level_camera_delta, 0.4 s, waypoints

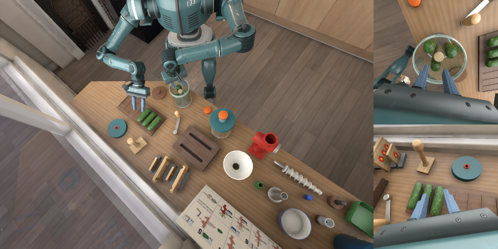R -367 784 395, -20 73 -66, -96 -2 28, 38. L -153 752 507, -3 100 9, -94 1 -35, 33. Base. Camera 885, -13 93 34, 99 14 0

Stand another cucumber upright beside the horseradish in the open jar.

R509519505500534501499 L499437477489487506505 B500500500
